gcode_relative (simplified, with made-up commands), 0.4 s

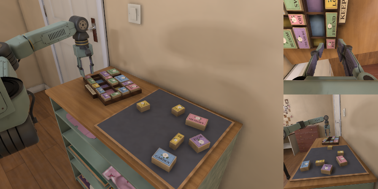R 750 281 64, 0 0 -100, -90 44 0, 41. Base. Camera 107 -429 494, 73 42 -53, 50 -87 0

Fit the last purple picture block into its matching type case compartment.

G91 G1 X-15.1 Y-61.0 Z20.0 A0.0 B-0.1 C-0.8 S63.3
